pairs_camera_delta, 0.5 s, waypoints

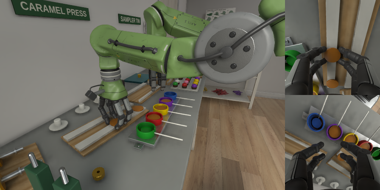R 59 -40 610, 4 92 39, 6 38 -92, 42, tips 18 -29 146, 18 29 147, -18 29 146, -18 -29 147. L -90 89 505, 3 92 38, -79 -21 58, 30, tips 18 23 146, 18 -23 146, -18 -23 146, -18 23 146. Base. Camera 298, -3 -92 -39

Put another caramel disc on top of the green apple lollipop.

R: position x=-57 y=+29 z=-26 rotation rx=-0.8 ry=-19.3 rz=-7.5 grip=+1 thumb thumb_x=+0 thumb_y=+0 thumb_z=+0 index index_x=+0 index_y=+0 index_z=+0 middle middle_x=+0 middle_y=+1 middle_z=+0 ring ring_x=+0 ring_y=+0 ring_z=+0 | L: position x=+40 y=-40 z=-42 grip=-16 thumb thumb_x=+0 thumb_y=-2 thumb_z=-1 index index_x=+0 index_y=+4 index_z=-1 middle middle_x=+0 middle_y=+4 middle_z=-1 ring ring_x=+0 ring_y=-4 ring_z=-1 | base forward=+0 left=+0 turn_left=+0.0
